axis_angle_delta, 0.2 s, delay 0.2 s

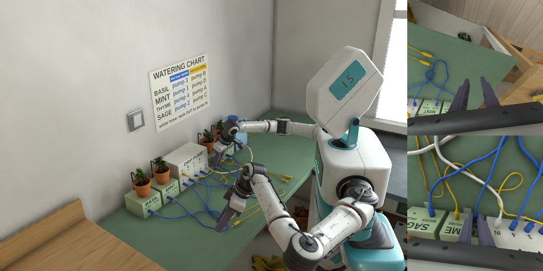R 604 -339 38, 35 -18 -92, 47 88 0, 13. L 497 231 135, 47 0 -88, 1 100 1, 31. Base. Camera 329 1154 955, 19 -88 -44, -98 -19 -6

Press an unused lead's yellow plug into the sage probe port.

right position: -0.2 0.1 0.1; rotation: -0.05 0.88 -0.48 0.3; gripper: 3.1
left position: -0.1 0.0 0.0
base: 0.0 0.0 0.0
